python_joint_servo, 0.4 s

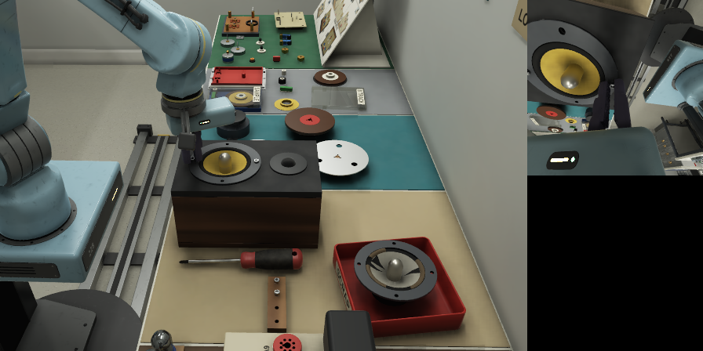R joints 30 6 18 120 -19 64 -142, 416 -85 145, 1 0 -100, -91 -40 -1, 8. Torso joints 382. Base. Camera 570 -805 641, -3 80 -60, 100 4 -1
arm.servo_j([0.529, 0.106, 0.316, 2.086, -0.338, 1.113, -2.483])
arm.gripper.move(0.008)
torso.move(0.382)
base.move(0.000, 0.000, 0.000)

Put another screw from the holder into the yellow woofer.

arm.servo_j([0.455, 0.101, 0.247, 2.094, -0.329, 1.104, -1.674])
arm.gripper.move(0.005)
